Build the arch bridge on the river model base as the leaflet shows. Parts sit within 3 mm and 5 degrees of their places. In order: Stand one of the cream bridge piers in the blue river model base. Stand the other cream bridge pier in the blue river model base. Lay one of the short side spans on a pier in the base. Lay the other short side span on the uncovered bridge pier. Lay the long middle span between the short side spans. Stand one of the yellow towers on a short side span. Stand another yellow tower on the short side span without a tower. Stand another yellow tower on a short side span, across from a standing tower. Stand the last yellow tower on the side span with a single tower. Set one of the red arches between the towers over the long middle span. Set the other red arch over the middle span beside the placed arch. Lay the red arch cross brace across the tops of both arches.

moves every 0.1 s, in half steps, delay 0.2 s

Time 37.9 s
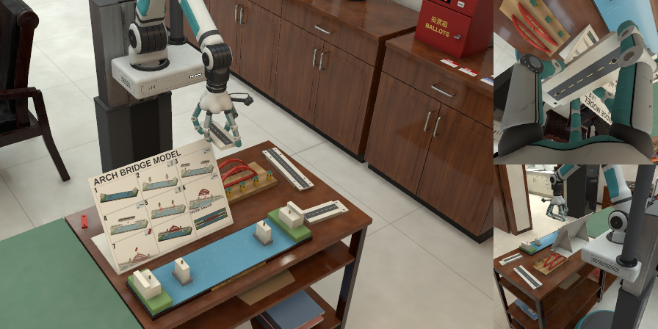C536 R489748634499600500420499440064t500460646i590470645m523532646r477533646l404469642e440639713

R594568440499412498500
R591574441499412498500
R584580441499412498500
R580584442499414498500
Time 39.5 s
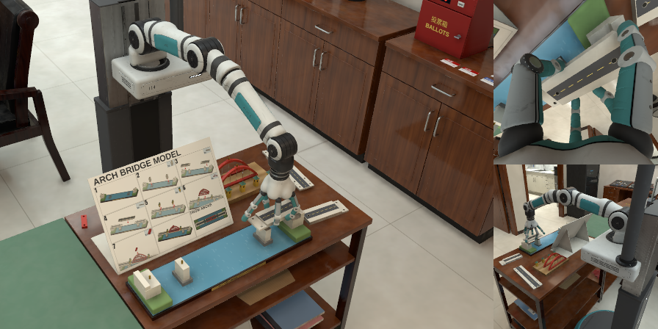C536 R536800602500600500560500420064t500460646i590470645m523532646r476532646l404469642e475703678

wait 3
Ri508498496m496486495l497499497
Ri509497495
Ri509497495
Ri506498496m495487496l495499496
Ri505498496l494498495
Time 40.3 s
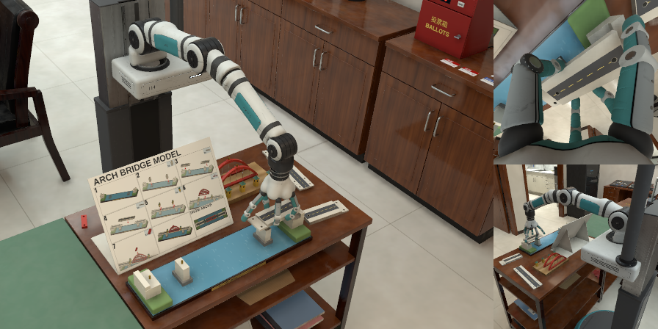C536 R536800602500600500560500420063t500459646i598468641m524531646r477532646l402468640e475703678

Ri504499497l493498495
Ri505498496l493498494
Ri506498495l493498494
hold
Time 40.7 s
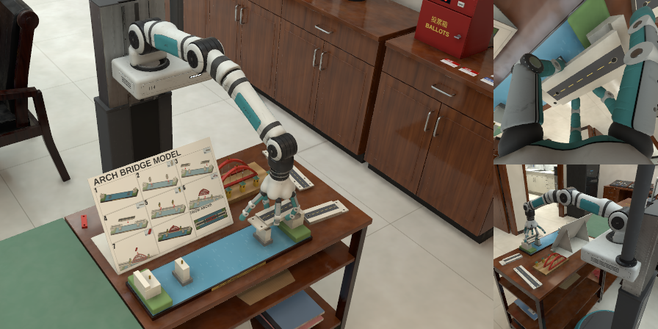C536 R536800602500600500560500420064t500459646i603466637m524531646r477532646l395466635e475703678

hold
R494502502
R495506504
R495508504
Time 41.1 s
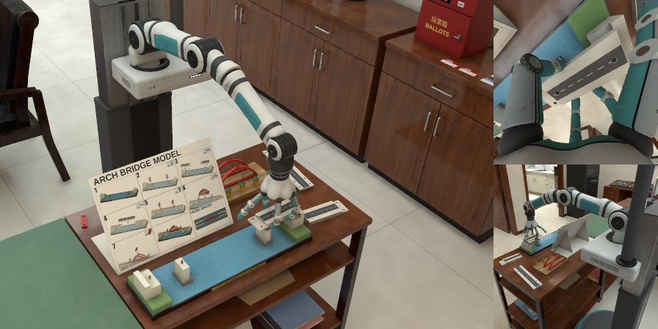C536 R536800602500600500560500420064t500459646i608465633m524531646r477532646l390464630e475703678

R497506503
R498506501
R498504501
hold
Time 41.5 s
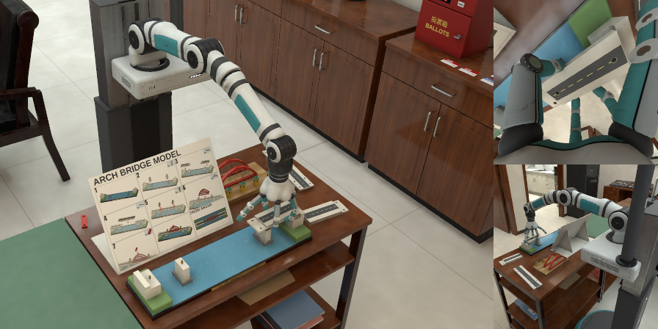C536 R536802603500600500560500420064t500459646i608465633m524531646r477532646l390464630e475704678

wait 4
R496496501
hold
hold
R496500501
R496506501
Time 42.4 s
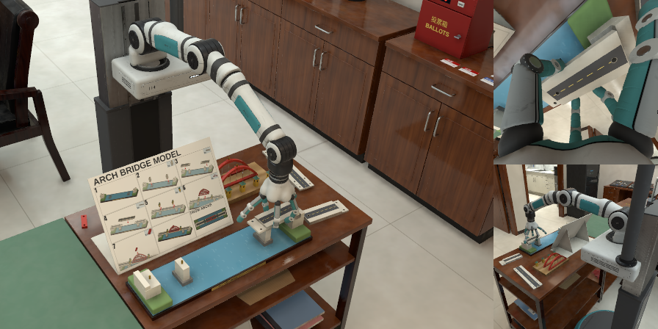C536 R536803603500600500560500420064t500459646i608465633m524531646r477532646l390464630e475704677

R496508501
R496508501
hold
hold
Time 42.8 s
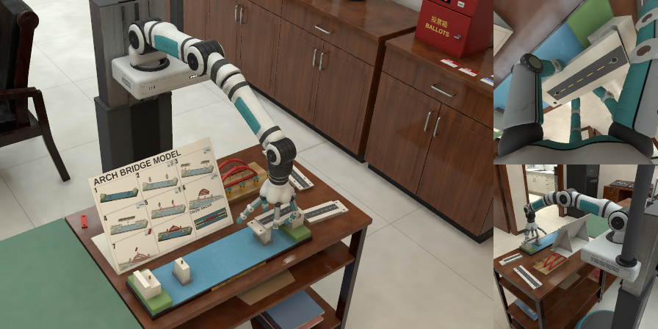C536 R536804603500600500560500420064t500459646i608465633m524531646r477532646l390464630e475705677

hold
R496498501t500509497i501500499m497493498r503494498
Rt500500499i499500500m500499500r500499500
Rt500499500i500500501m500501500r499500500
Ri500500501m501501500r499501500
Rt500500501i500500501
Rt500499500i500500499m501500500r499501500
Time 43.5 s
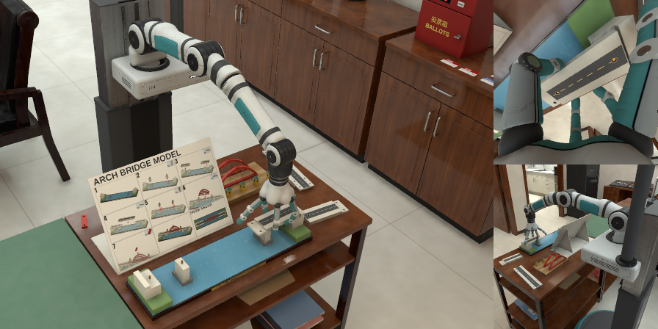C536 R536805603500600500560500420067t500457646i609464632m524533647r476533646l390464630e475706677

Rt500495500i502499498m503504500r497504500
Rt500492499i503499497m506508499r494508500l499499499
Rt500492500i506498494m506508500l500500501
Rt500496500i504499496
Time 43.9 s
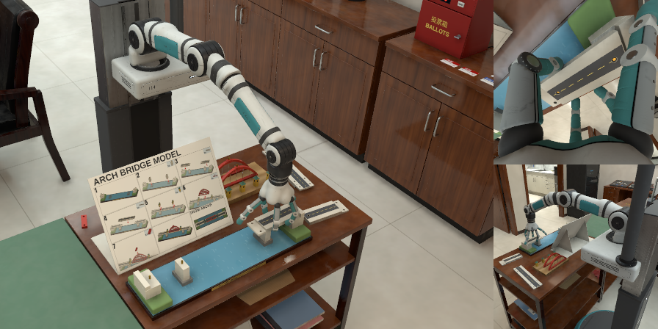C536 R536805603500600500560500420076t500452647i608464633m527537646r473537646l390464630e475706677

Rl500500501
Ri504499496m500501500l498499499
R498488501i504499496
R498472501
R496460501
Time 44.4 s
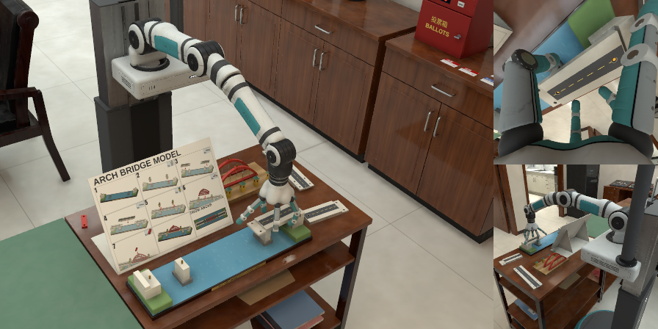C536 R536805603500600500560500420087t500448647i609464633m531542647r470542646l388463630e475705677

R496456501
R496466501
hold
R496496501
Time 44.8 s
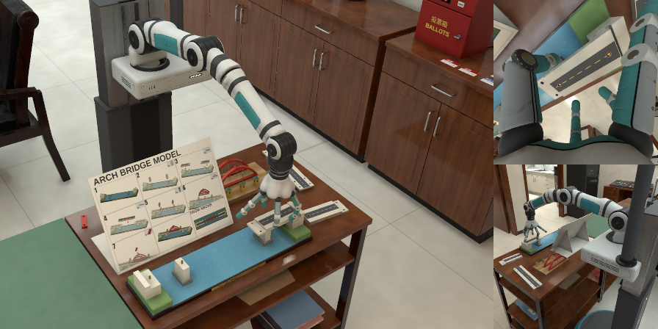C536 R536797603500600499560500420087t500448647i609465633m530542646r470542646l387463629e475700678

R498498501
hold
hold
B500503500
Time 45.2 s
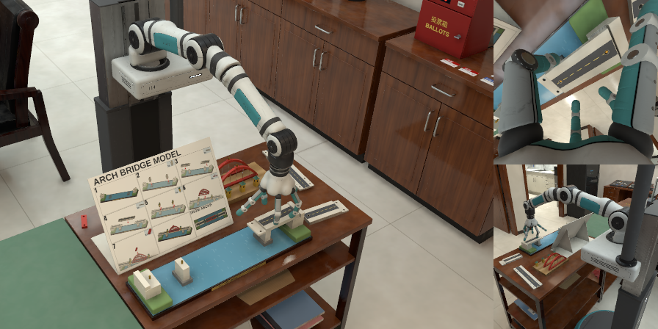C536 R536796603500600500560500420087t500448647i609465633m530542646r470542646l387463629e475700678

B500511500
B500524500
B500537500
B499547500
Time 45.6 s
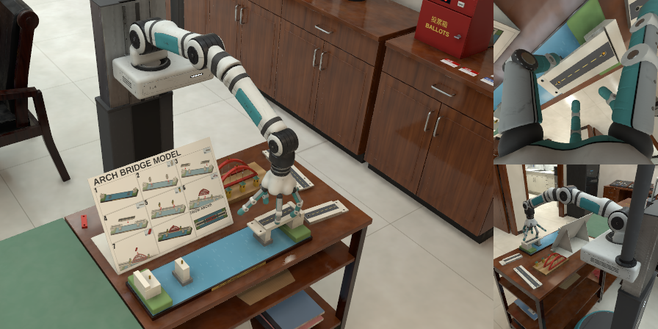C536 R539796605500600500560500420087t500448647i609465633m530542646r470542646l387463629e479700681

B499555501
B499560501
B500562500
B500562500
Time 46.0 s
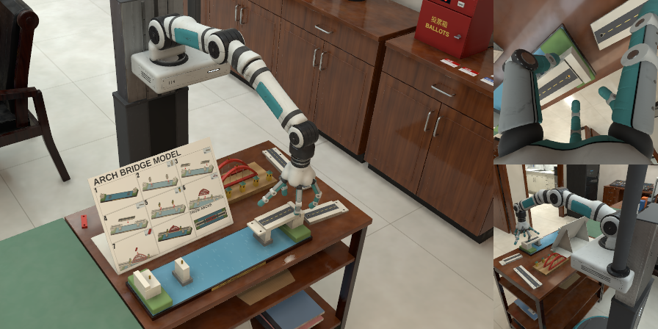C536 R558796619500600500560500420087t500448647i609465633m530542646r470542646l387463629e497700695

R496498501 B500559501
B499552501
B499543500
B499533500
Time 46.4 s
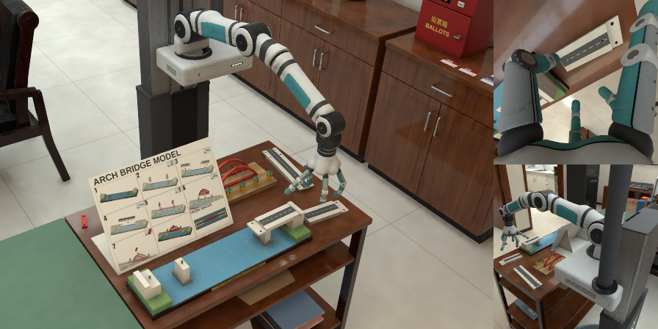C536 R577796633500600500560500420087t500448647i609465633m530542646r470542646l387463629e513700706

B500520500
B500508500
hold
hold
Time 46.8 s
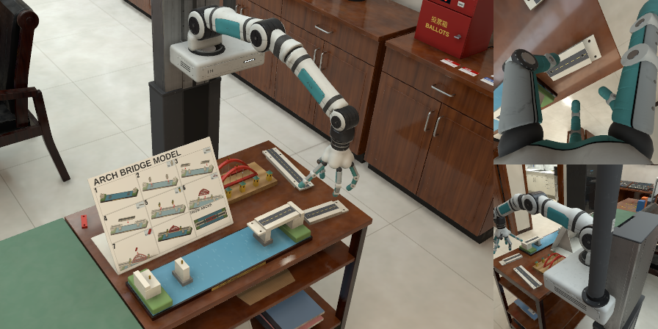C536 R586796640500600499560500420087t500448647i609465633m530542646r470542646l387463629e524700715

hold
hold
hold
hold
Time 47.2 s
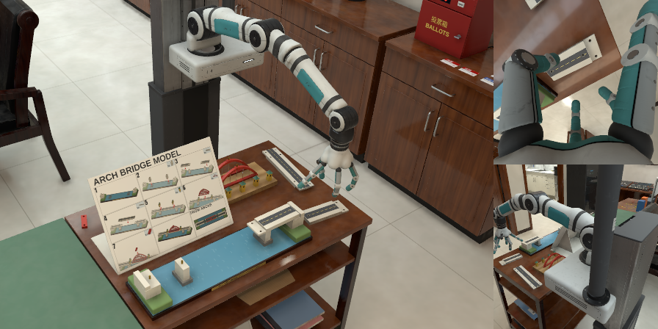C536 R586796640500600500560500420087t500448647i609465633m530542646r470542646l387463629e524700715

hold
R494510500500502500500
R491526499500504500500
R486548496500508500500
R485560492499514498500
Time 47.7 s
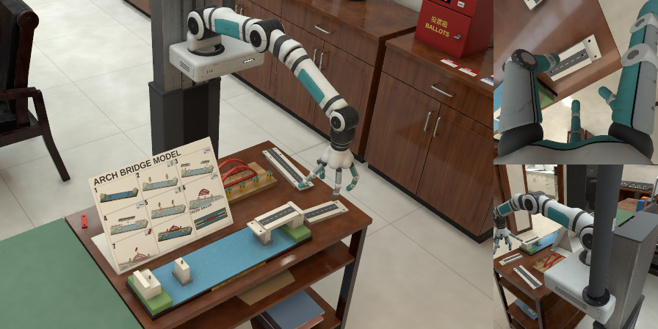C536 R585797640500600500560500420087t500448647i609465633m530542646r470542646l387463629e524701715

R484566490499516498500
R487560491499514498500
R491548497
R494532500498504501500
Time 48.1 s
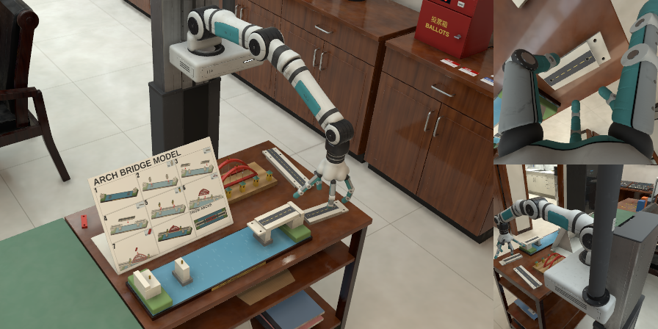C536 R583811638500600500552500414087t500448647i609465633m530542646r470542646l387463629e524711713

R498514499
hold
hold
hold
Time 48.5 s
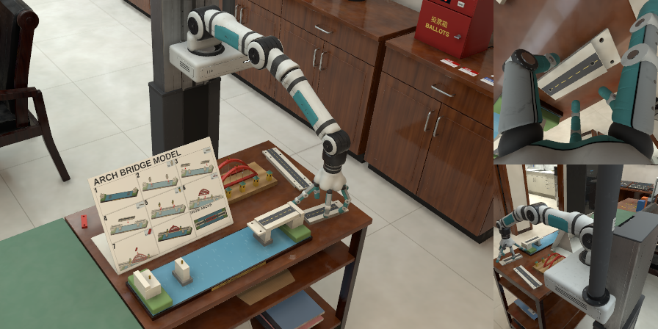C536 R582817638500600499549499413087t500448647i609465633m530542646r470542646l387463629e524715712

hold
hold
R499498502
hold
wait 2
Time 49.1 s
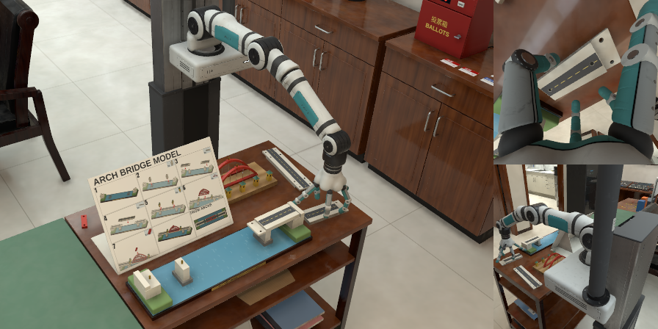C536 R582817638500600499549499413087t500448647i609465633m530542646r470542646l387463629e524715713

R496512501
R496528501
R497532503
R497524503
R496512501
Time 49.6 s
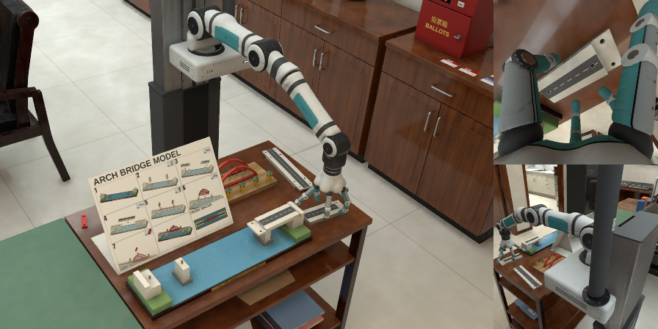C536 R582820638500600499549499413087t500448647i609465633m530542646r470542646l387463629e524718712

R496504501
hold
hold
Rt500504500m498497500r502498501
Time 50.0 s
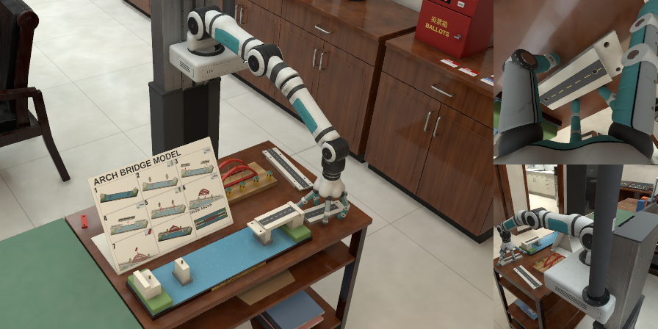C536 R582824638500600499549499413087t500448647i609465633m530542646r470542646l387463629e524721712

Rt500507500m496494500r504495501
Rt500510500m494492500r506492500
Rt500511500m494491500r506491500
Rt500503499i503499497m499498499r502497499
Rt500508497i501500499m496495498r504494498l502501502
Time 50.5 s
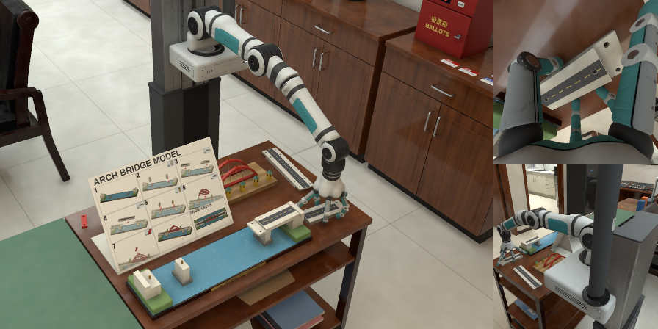C536 R582824638500600499549499413072t500457647i609465633m526536647r474536647l387463629e524721713

Rt500514495i498501501m493490496r507490496l505502505
Rt500516495i496501504m492489496r508489496l507502506
R496486501t500516495i495501504m493488497r508488496l507502506
R496468501i496501503l506502505
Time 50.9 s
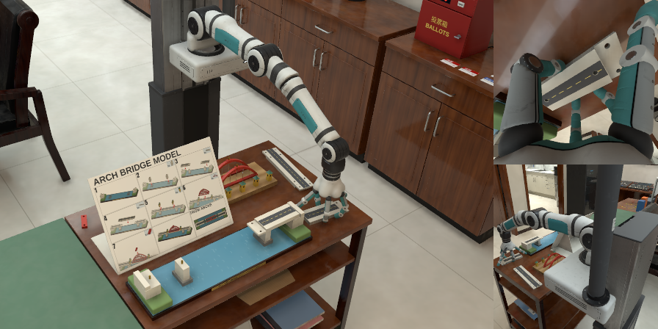C536 R582824638500600499549499413065t500460646i605466636m523534646r477533646l391465633e524721713

R493442496r507487496l506502505
R485420492i497501502m493488496
R476404484
R468400476502500499500
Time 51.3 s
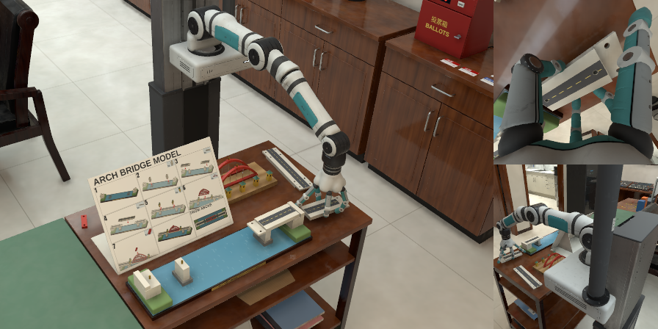C536 R582816637500600499549499413064t500460646i601467639m523533646r477533646l398467638e524715712

R460406472i498501501l501501501
R456414472
R459428477i497501502
R468448485i496501502r506488496
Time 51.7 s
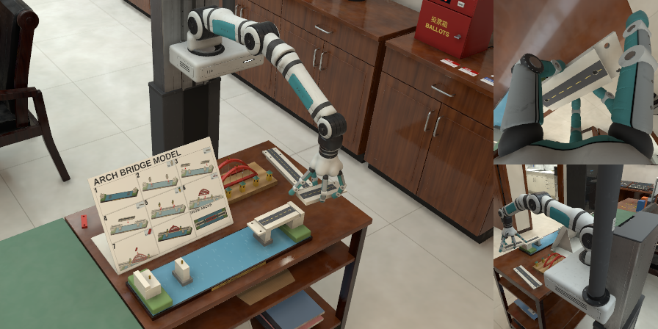C536 R575796632500600499549499413064t500460646i598468641m523533646r477533646l399467640e520701712

R481468491
R491484497
Ri497501501m494488496
hold
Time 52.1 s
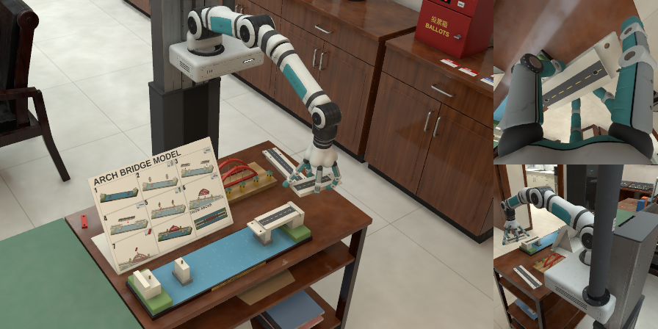C536 R570787629500600500549500413064t500460646i594469643m523533646r477533646l400468640e516695711

Ri496501502
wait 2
B500496500
B500488500
B500479500
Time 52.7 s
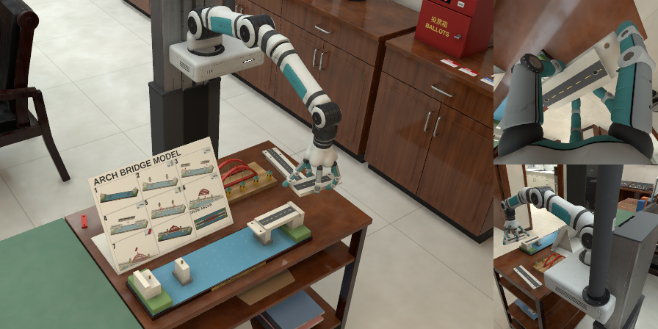C536 R570787629500600500549500413064t500460646i590470645m523533646r477533646l400468640e516695711

B500470500
B501462501
B501454501
B501448501
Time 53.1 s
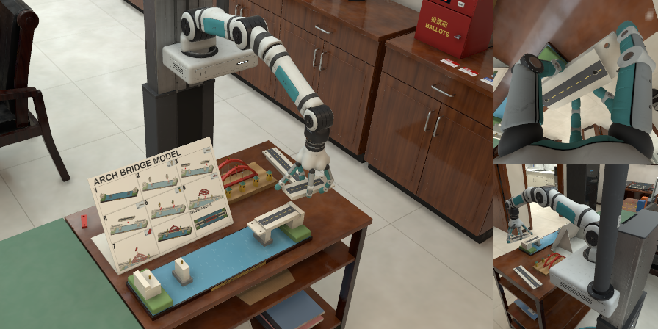C536 R562787623500600500549500413064t500460646i590470645m523533646r477533646l400468640e509695706

B500443500
R496496501 B500438500
B500434500
Ri499501500m495487496r505487496 B501431501
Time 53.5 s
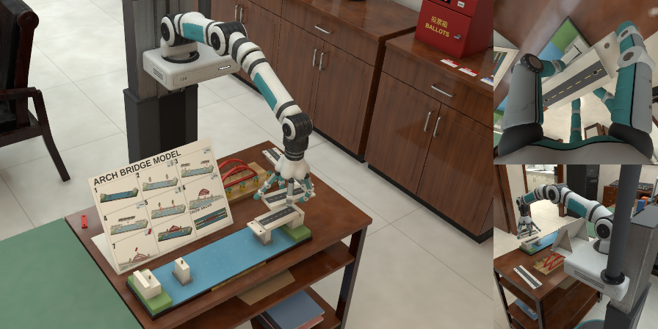C536 R544787609500600500549500413064t500460646i590470645m523533646r477533646l400468640e493695693

B501429501
B501428501
B501428500
B501430500
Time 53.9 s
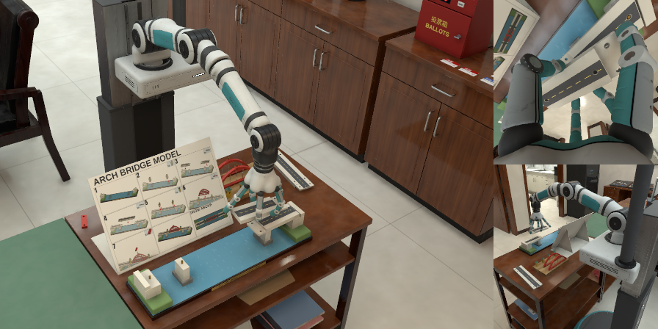C536 R521787591500600500549500413064t500460646i589471645m523533646r477533646l400468640e470695676

B500433501
B500437501
B500442501
B501448500
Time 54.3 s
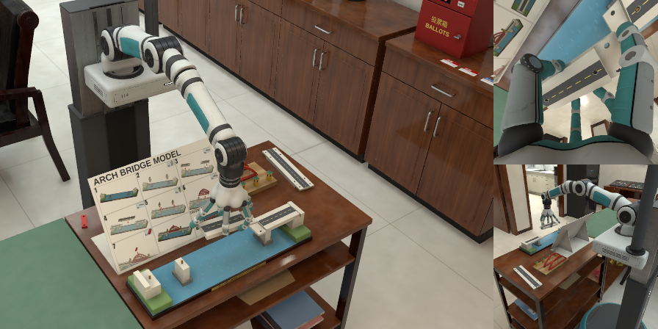C536 R497787574500600500550500413064t500460646i589471645m523533646r477533646l400468640e446695658

B501454500
B501461500
B500469501
B500478500
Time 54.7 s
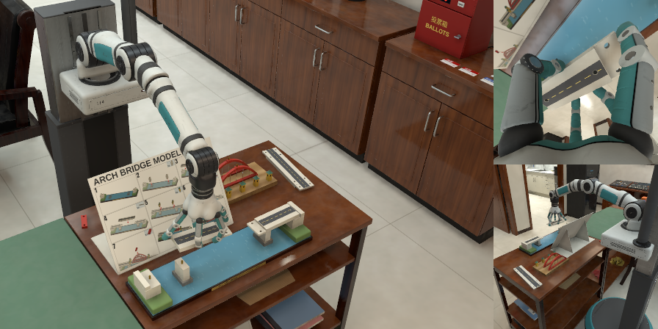C536 R479787559500600500550500413064t500460646i589471645m523533646r477533646l400468640e425695642

B500486500
hold
hold
hold
